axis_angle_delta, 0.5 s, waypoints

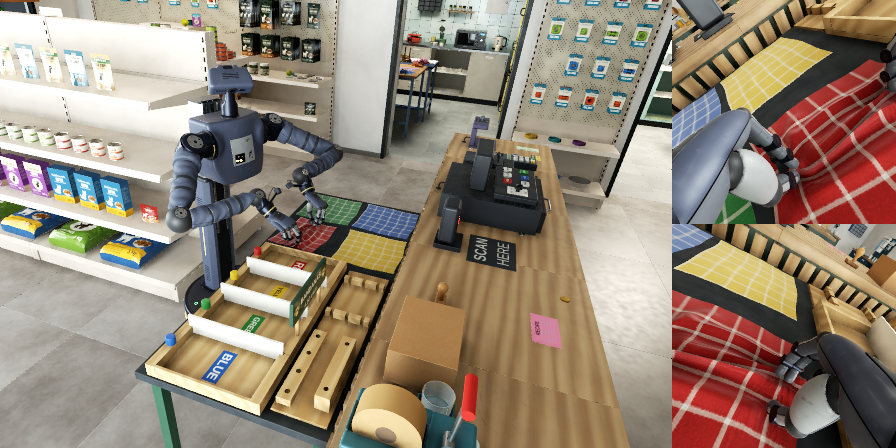R 472 -81 17, 16 20 -97, 98 6 18, 30, tips 15 26 123, 23 70 125, 7 70 124, -10 40 65, -21 39 59. L 459 86 17, 11 -18 -98, -99 -5 -10, 0, tips 16 -33 124, 22 -47 124, 8 -47 124, -10 -43 56, -22 -41 51. Base. Camera 1464 -1208 929, -50 72 -49, 80 59 5

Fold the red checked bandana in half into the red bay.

right position: 0.1 0.0 -0.4; rotation: -0.26 0.93 -0.24 0.4; gripper: 3.4; thumb: 0.0 -0.3 0.1; index: 0.1 0.1 0.0; middle: 0.0 0.1 0.1; ring: 0.0 0.0 0.0; little: 0.0 0.0 0.0
left position: 0.1 0.1 -0.6; rotation: 0.65 0.70 0.30 0.4; gripper: 0.0; thumb: 0.2 -2.1 -0.7; index: -0.2 1.0 -0.4; middle: -0.3 0.9 -0.5; ring: 0.0 0.0 0.0; little: 0.0 0.0 0.0
base: 0.0 0.0 0.0
